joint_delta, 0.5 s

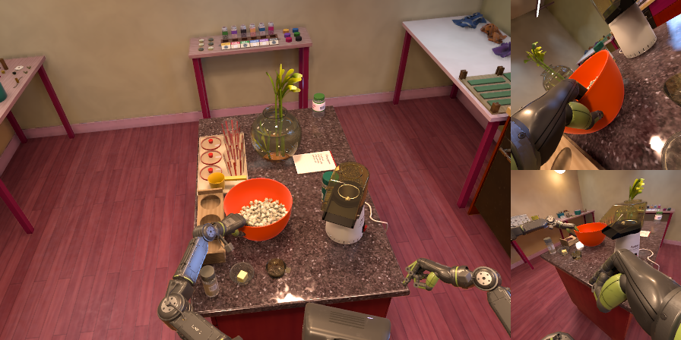R joints 70 70 -57 104 134 -59 -1, 429 -183 1144, -32 66 -68, 79 58 19, 0, tips 21 44 80, 18 47 124, 6 44 75, -10 40 66, -23 39 60. L joints 62 63 -54 70 110 -44 -44, 621 408 1023, 34 -17 -92, -78 49 -38, 0, tips 16 -42 123, 20 -56 125, 5 -50 125, -12 -47 121, -27 -50 109. Torso joints 452. Base. Camera -341 28 2267, 71 23 -66, 24 -97 -7

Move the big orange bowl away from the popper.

R500499500499499500500500t500500500i500501500m500500500r500500500l500500501 L484499508498509512484500t497464479i499521489m500510495r500503499l501502499 B500500500
